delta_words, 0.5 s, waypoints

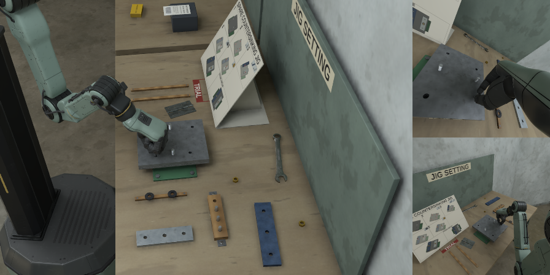R -164 1142 1117, 0 100 0, 98 0 -22, 0, tips 20 45 148, 22 68 150, 8 54 76, -14 51 67. Base. Camera 1223, 0 70 72, 100 0 0

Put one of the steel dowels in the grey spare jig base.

R right 1 down 3 tipaway 0t502510497i501490497m500499500r500500500
